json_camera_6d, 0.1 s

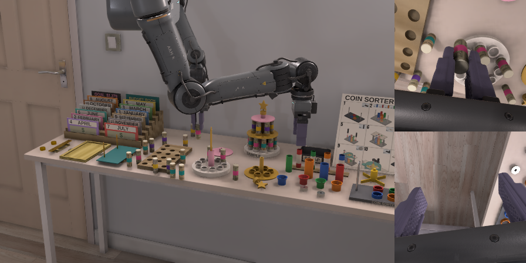R 318 15 1608, 1 95 32, 9 -32 94, 94. L 3 -21 2125, 4 95 32, 98 3 -20, 19. Base. Camera 824, -1 -95 -32
{"right": {"position": [0.318, 0.015, 1.608], "rotation": [-0.996, -0.024, 0.089, 0.092, -0.323, 0.942], "gripper": 0.094}, "left": {"position": [0.003, -0.021, 2.125], "rotation": [0.194, -0.321, 0.927, 0.980, 0.029, -0.195], "gripper": 0.019}, "base": [0.000, 0.000, 0.000]}

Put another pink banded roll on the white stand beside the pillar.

{"right": {"position": [0.318, 0.015, 1.608], "rotation": [-0.996, -0.024, 0.089, 0.092, -0.323, 0.942], "gripper": 0.094}, "left": {"position": [0.001, -0.004, 2.082], "rotation": [0.220, -0.321, 0.921, 0.974, 0.029, -0.223], "gripper": 0.017}, "base": [0.000, 0.000, 0.000]}
